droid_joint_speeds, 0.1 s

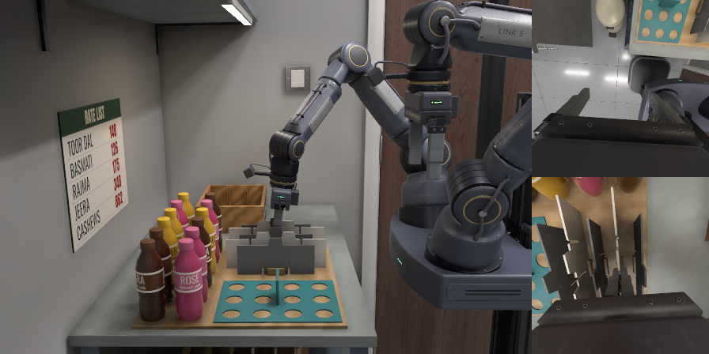R joints -22 44 5 98 -35 46 50, 477 -27 78, 13 0 -99, 2 -100 0, 2. L joints -8 -26 -15 104 -27 98 -10, 218 382 335, 0 0 -100, 0 -100 0, 110. Torso joints 536. Base. Camera 438 1218 510, 5 -97 -23, -100 -5 -2

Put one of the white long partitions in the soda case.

[-0.01, -0.26, 0.10, -0.12, 0.16, 0.36, -0.17, 1.00, 0.00, 0.00, 0.00, 0.00, 0.00, 0.00, 0.00, 0.00, 0.000, 0.000, 0.000, 0.00]
